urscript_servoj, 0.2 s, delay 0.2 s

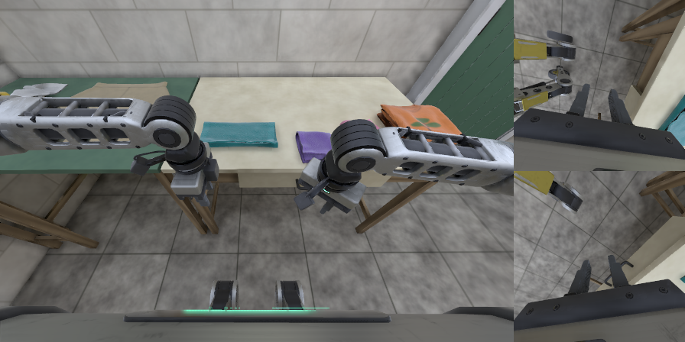R joints 67 47 -81 134 69 -96 124, 312 -146 856, 8 -2 -100, 63 77 4, 32. L joints 85 43 -94 127 82 -86 -5, 329 125 873, 1 0 -100, 100 0 1, 35. Torso joints 372. Base. Head 0 52. Camera 115 0 1238, 62 0 -79, 0 -100 0
servoj([1.1714, 0.8253, -1.4092, 2.3379, 1.2047, -1.6668, 2.1591]) # right
rq_move(180) # right
servoj([1.4755, 0.7472, -1.6358, 2.2223, 1.4226, -1.5045, -0.0916]) # left
rq_move(173) # left
set_torso([0.372])
set_base([0.000, 0.000, 0.0000])
set_head([0.0013, 0.9072])

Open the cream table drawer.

servoj([1.1762, 0.8885, -1.4442, 2.3483, 1.1467, -1.6074, 1.8258]) # right
servoj([1.4845, 0.7517, -1.6258, 2.1819, 1.4278, -1.5061, -0.1287]) # left
set_base([0.000, 0.000, 0.0003])
